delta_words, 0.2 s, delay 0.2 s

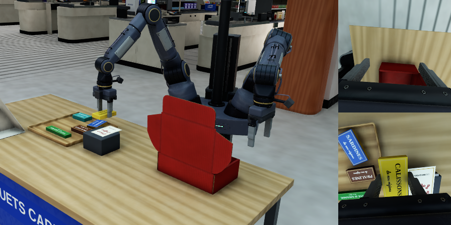R -266 576 1630, 0 100 0, 77 0 -63, 54. L 337 487 1197, 3 100 -1, -64 1 -77, 110. Base. Camera 702, 2 32 95, 100 -5 0

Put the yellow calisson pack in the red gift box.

R right 97 up 1 near 66 close 14 L right 0 tipaway 0 B500500500
